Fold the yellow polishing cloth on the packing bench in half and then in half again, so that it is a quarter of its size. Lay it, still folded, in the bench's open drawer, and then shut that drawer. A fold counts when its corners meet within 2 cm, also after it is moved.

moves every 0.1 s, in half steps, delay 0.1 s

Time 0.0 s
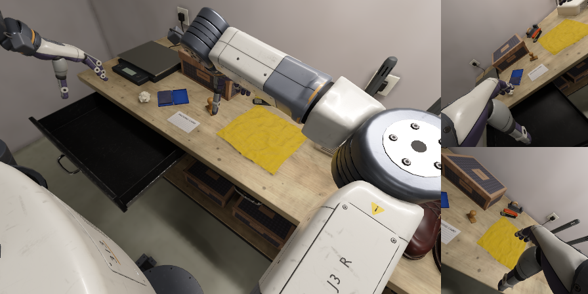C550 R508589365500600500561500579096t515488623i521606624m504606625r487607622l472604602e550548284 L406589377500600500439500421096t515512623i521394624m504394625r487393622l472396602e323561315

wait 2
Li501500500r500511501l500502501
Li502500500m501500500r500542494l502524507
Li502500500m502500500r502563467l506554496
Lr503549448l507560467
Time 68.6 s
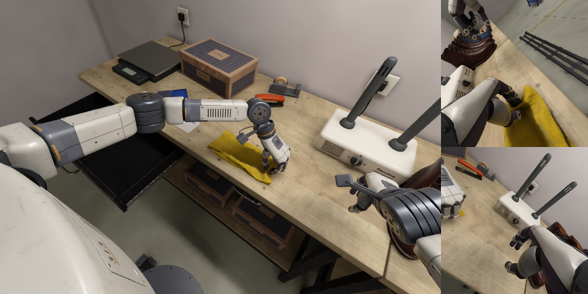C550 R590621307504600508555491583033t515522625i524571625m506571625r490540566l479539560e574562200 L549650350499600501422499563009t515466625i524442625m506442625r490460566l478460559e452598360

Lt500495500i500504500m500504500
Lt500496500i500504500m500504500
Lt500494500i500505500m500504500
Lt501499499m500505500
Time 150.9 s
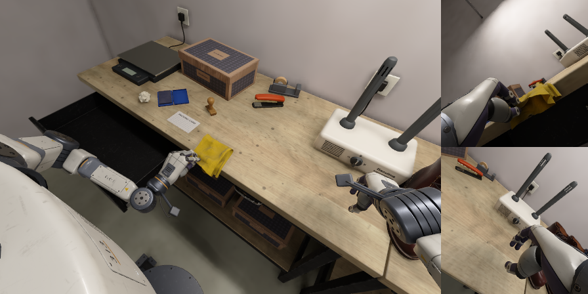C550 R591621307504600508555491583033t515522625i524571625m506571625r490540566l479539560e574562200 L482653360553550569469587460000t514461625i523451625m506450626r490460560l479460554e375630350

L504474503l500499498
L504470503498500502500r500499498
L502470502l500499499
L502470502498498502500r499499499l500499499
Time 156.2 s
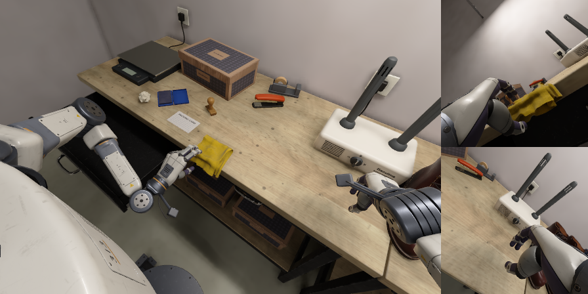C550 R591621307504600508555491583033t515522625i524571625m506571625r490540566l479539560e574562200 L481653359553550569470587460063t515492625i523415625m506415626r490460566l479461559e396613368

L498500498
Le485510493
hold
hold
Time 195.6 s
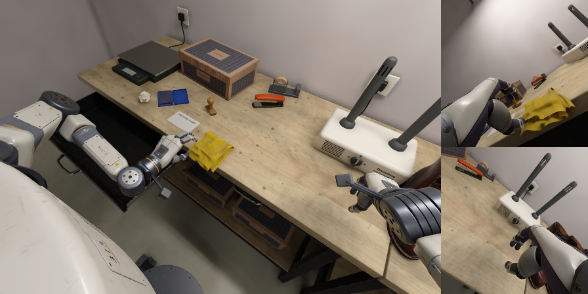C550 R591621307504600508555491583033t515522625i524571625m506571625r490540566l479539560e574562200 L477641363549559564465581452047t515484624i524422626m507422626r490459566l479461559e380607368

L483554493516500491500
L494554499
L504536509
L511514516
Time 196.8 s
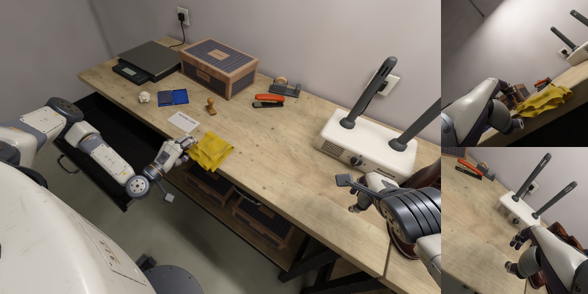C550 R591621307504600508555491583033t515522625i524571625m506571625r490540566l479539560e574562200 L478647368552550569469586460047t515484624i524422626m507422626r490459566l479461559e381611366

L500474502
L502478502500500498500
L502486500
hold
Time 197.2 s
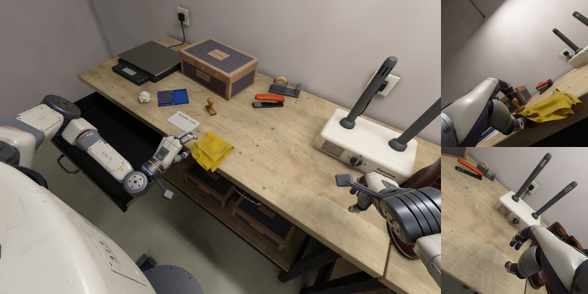C550 R591621307504600508555491583033t515522625i524571625m506571625r490540566l479539560e574562200 L478642368553550569470587460047t515484624i524422626m507422626r490459566l479461559e379609367

hold
hold
L500502500t500494500i500505500m500506500
L498504500
L498506500t500495500i500505500m500506500
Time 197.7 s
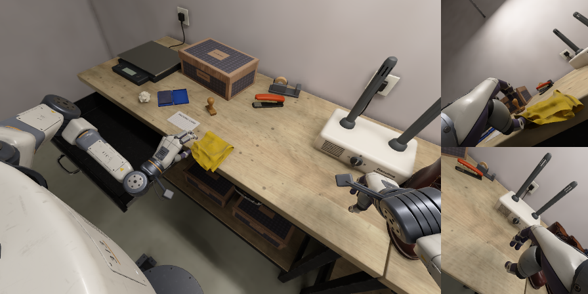C550 R591621307504600508555491583033t515522625i524571625m506571625r490540566l479539560e574562200 L478642368553550569470587460045t515483624i523423626m507424626r490459566l479461559e379609367

L498506498t500496500i500505500m500506500
L498504498t500497500i500505500m500506500
L498504498t500497500i500506500m500506500
L498506498t500496500i500506500m500506500
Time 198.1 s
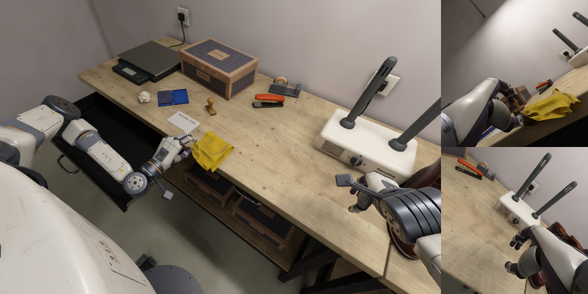C550 R591621307504600508555491583033t515522625i524571625m506571625r490540566l479539560e574562200 L478643368553550569470587460031t515477624i523430626m507432626r490459566l479461559e379610366

L499506496i500506500m500506500
L498506498t500496500i500506500m500506500
L498506498t500496500i500506500m500506500
L496506497t500496500i500506500m500506500
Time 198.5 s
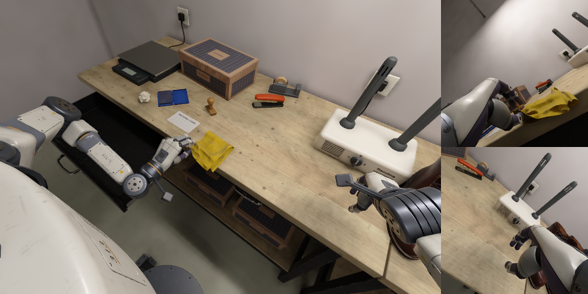C550 R591621307504600508555491583033t515522625i524571625m506571625r490540566l479539560e574562200 L477644367553550569470587460019t515473624i524438626m507440626r490459566l479461559e379611366

L496506497t500496500i500506499m500506499
L498506498t499495500i500506499m500506499
L498506498t499495500i500505500m500506500
L498506498t500495500i500504500m500505500e504498503
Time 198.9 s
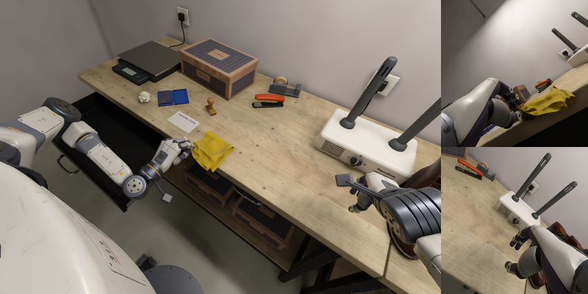C550 R591621307504600508555491583033t515522625i524571625m506571625r490540566l479539560e574562200 L477645366553550569470587460006t515468624i524446625m507448625r490459566l479461559e379611366

L498506498t500495500i500505500m500504500
L498504498t500495500i500505499
L496506497t500494500
L498504498t500493499
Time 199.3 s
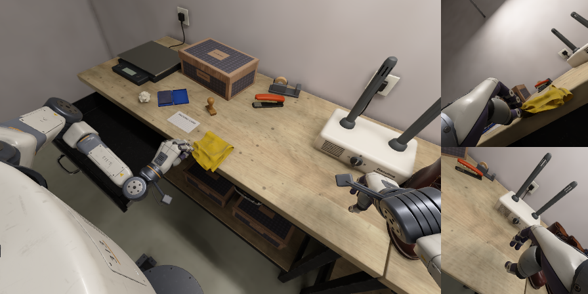C550 R591621307504600508555491583033t515522625i524571625m506571625r490540566l479539560e574562200 L476646366553550569470587460000t515463625i524451625m507452626r490459566l479461559e380611366

Lt500492499
Lt500494498i499501500m499504498
L500500500t501490497i498503499m499506497r500500498l500499499
Lt501487495i498505498m499508496r500500497l501500497
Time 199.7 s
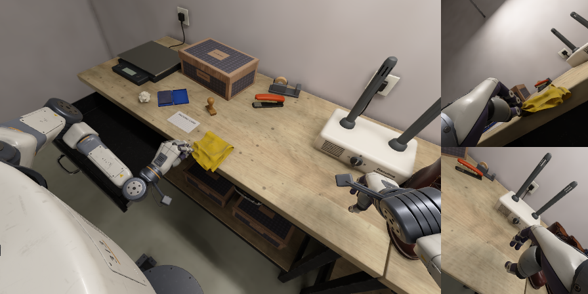C550 R591621307504600508555491583033t515522625i524571625m506571625r490540566l479539560e574562200 L476647366553550569470587460000t515461625i524451625m507451627r490459566l479461559e380612366

Lr500500497l501499497
Lr500500497
L502500502r500500497l501499498
L507500505r500500497l500500498
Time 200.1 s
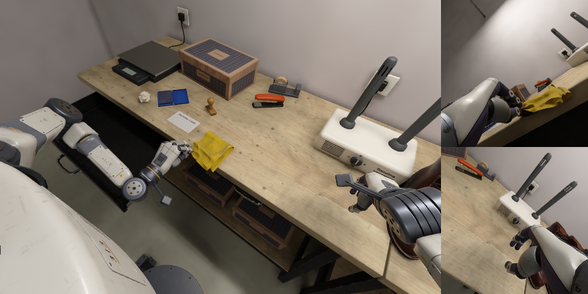C550 R591621307504600508555491583033t515522625i524571625m506571625r490540566l479539560e574562200 L476647366553550569470587460000t515461625i524451625m508451626r490459562l479460556e380612366

L511500508500502502500r500500497l500500498
L511502508r500500497l500500498
L509504508l500499498
L509504508r500499498l500499498
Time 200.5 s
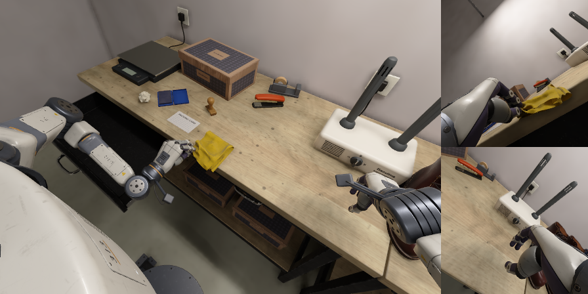C550 R591621307504600508555491583033t515522625i524571625m506571625r490540566l479539560e574562200 L478647367553550568469586460000t515461625i524451625m508451626r490460559l479460553e381611366

L509504506
L506502503r499499499l500499499
Lr499499499l500499499
hold
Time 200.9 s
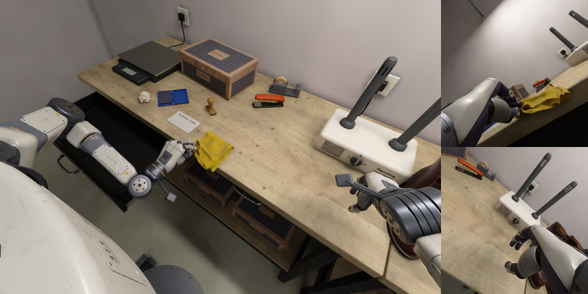C550 R591621307504600508555491583033t515522625i524571625m506571625r490540566l479539560e574562200 L479648368553550568469586460000t515461625i524451625m508451626r490458557l478458551e382612366

Lr500499499
Lr500499499
L502500502495498503500
L502498502488498508500
L504498503484500511500
L503498505481500515500
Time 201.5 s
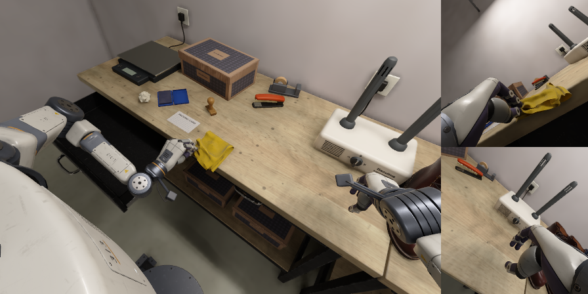C550 R591621307504600508555491583033t515522625i524571625m506571625r490540566l479539560e574562200 L480648368550556566466583456000t515461625i524451625m508451626r490457556l478458551e381611366

L503498507479500517500e498472512
L503498507476500518500
L505498507474500520500t501487496
L505498505474500520500
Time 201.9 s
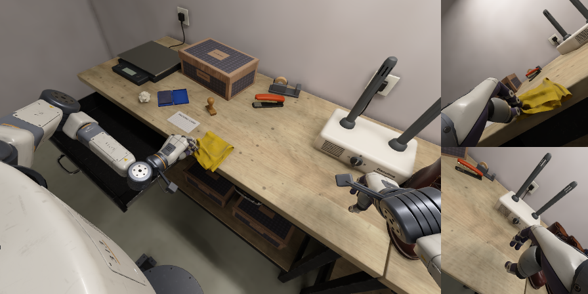C550 R591621307504600508555491583033t515522625i524571625m506571625r490540566l479539560e574562200 L480648369543571556457570443000t515461625i524451625m508451626r490457556l478458551e380606368

L505498507474500520500
L505500507474500518500
L505500507476500518500
L505500505479500517500
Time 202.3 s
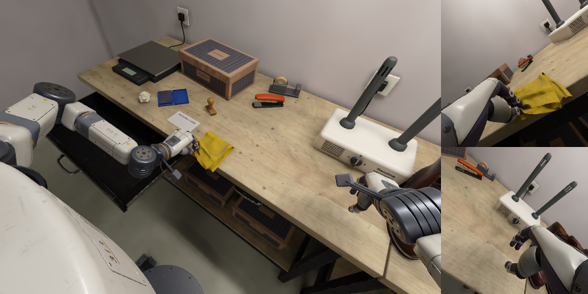C550 R591621307504600508555491583033t515522625i524571625m506571625r490540566l479539560e574562200 L481648370532585541448552432000t515461625i524451625m508451627r490457556l478458551e380601370

L503500505481500515500m498507496e508476510
L504500503486500512500
L502500502493500507500
hold
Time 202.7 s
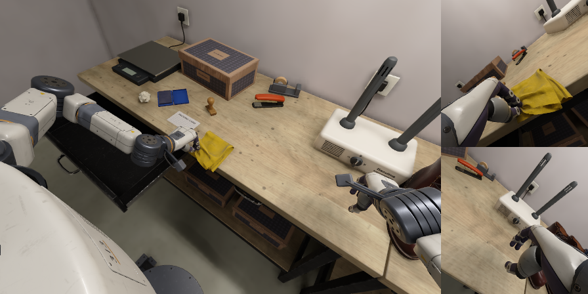C550 R591621307504600508555491583033t515522625i524571625m506571625r490540566l479539560e574562200 L481649370523592530444538427000t515460625i524451625m507451627r490457556l478458551e381596372

hold
L500500500
hold
L502502500493500505500
L503504505479500515500
L506504509472500521500
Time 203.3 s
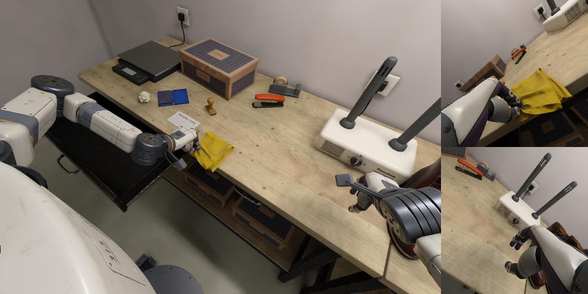C550 R591621307504600508555491583033t515522625i524571625m506571625r490540566l479539560e574562200 L481649370522593529443536426000t515460625i524451625m507451627r490457556l478458551e382596373

L506504509469500523500
L505504507476500518500e514474511
L502502502486500510500
hold
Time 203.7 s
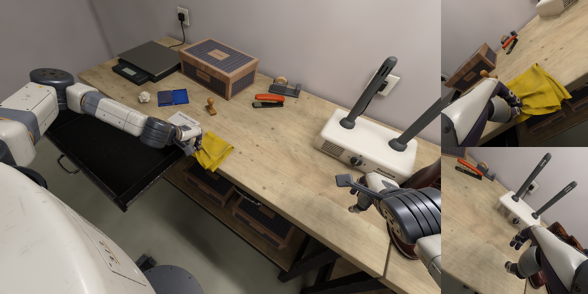C550 R591621307504600508555491583033t515522625i524571625m506571625r490540566l479539560e574562200 L482650371508599510440513421000t515460625i524451625m507451626r490457556l478458551e385591375

L498502500500500500500
hold
hold
L500502500493500505500
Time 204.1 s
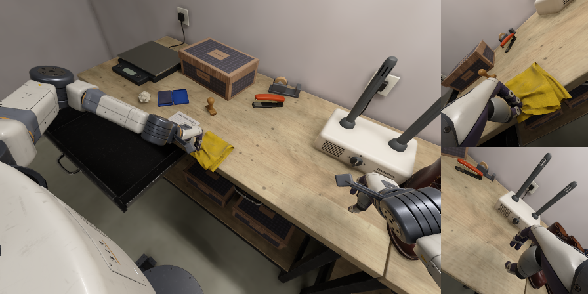C550 R591621307504600508555491583033t515522625i524571625m506571625r490540566l479539560e574562200 L482650371507599508440510421000t515460625i524451625m507451627r490457556l478458551e385590375

L500502500488500510500t501494498i499500500m499501498r500501502l500501501
L500502500486500512500t500505499i501489501m499490499r500502506l501501503
L500502500486500512500t500513500i500484501m499485499l501503506
L500500502484500511500t500515500i500484499m500484499l501502507
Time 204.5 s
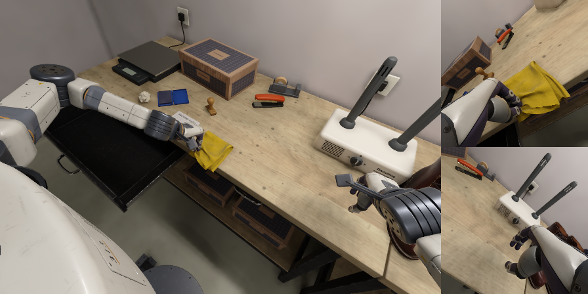C550 R591621307504600508555491583033t515522625i524571625m506571625r490540566l479539560e574562200 L481650371501600501439502421000t515460624i524448626m507448626r490459558l478459552e387589375

L500498500484500511500t500510500i499486499m500487500r500500502
L500498500486500512500t500503500i499490499m500493500r500500502l500500502
L500498498486500512500m500498500r500500502l500500501
L498498498m500500501r500500502
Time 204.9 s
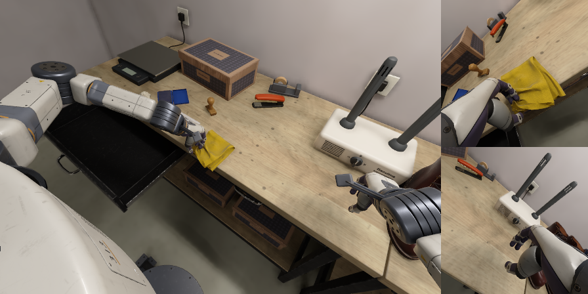C550 R591621307504600508555491583033t515522625i524571625m506571625r490540566l479539560e574562200 L481650370493599490440488421028t515474624i523431625m506431625r490459563l479461559e389587376

L497500495m500501501r500500502
L495500495i500500501
L495500495i501501501m500501500
L495500495i501502501m500501500
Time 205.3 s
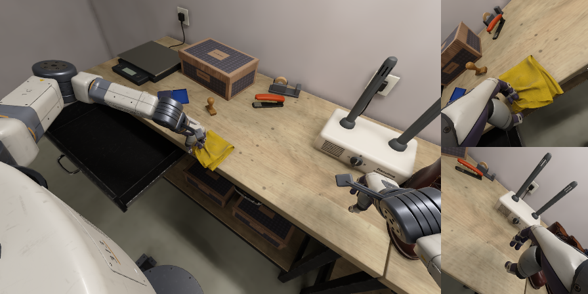C550 R591621307504600508555491583033t515522625i524571625m506571625r490540566l479539560e574562200 L480649369490599486440483422029t515473624i523428625m506431626r490459565l479461559e389586376

L497500495i501502500
Li500503500m500501500
hold
hold
